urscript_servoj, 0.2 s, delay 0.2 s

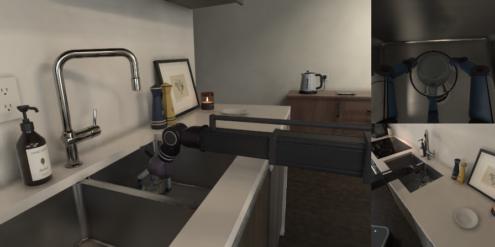R joints 48 181 181 0 -60 120, 671 -687 781, 34 -38 -86, -93 -26 -25, 73, tips 0 -44 146, 39 23 146, -38 22 146. Torso joints 514. Camera 801 169 1232, -30 -92 -25, -95 32 -5
servoj([0.8349, 0.181, 0.181, -0.0045, -1.0422, 2.0965])
rq_move(125)
set_thumb([0.000, -0.044, 0.146])
set_index([0.039, 0.023, 0.146])
set_middle([-0.038, 0.022, 0.146])
set_torso([0.514])

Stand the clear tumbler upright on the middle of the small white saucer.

servoj([0.8344, 0.153, 0.153, -0.0049, -1.0420, 2.0973])
rq_move(151)
set_thumb([0.000, -0.023, 0.140])
set_index([0.011, 0.002, 0.136])
set_middle([-0.009, 0.008, 0.137])
